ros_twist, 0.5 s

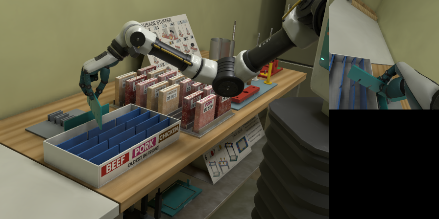R 571 -418 176, 10 -2 -100, 99 14 9, 0, tips 15 40 124, 24 52 126, 7 53 125, -10 43 56, -22 41 51. Base. Camera 579 782 638, -17 -91 -39, -98 16 6

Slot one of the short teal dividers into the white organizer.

twist: {linear: {x: -0.032, y: 0.086, z: -0.002}, angular: {x: -0.03, y: 0.00, z: 0.72}}
gripper: {position: 0.000}
thumb: {thumb_x: 0.002, thumb_y: 0.000, thumb_z: 0.001}
index: {index_x: 0.000, index_y: 0.000, index_z: 0.000}
middle: {middle_x: 0.000, middle_y: 0.000, middle_z: 0.000}
ring: {ring_x: 0.000, ring_y: 0.000, ring_z: 0.000}
little: {little_x: 0.000, little_y: 0.000, little_z: 0.000}
cmd_vel: {linear: {x: 0.000, y: 0.000}, angular: {z: 0.000}}
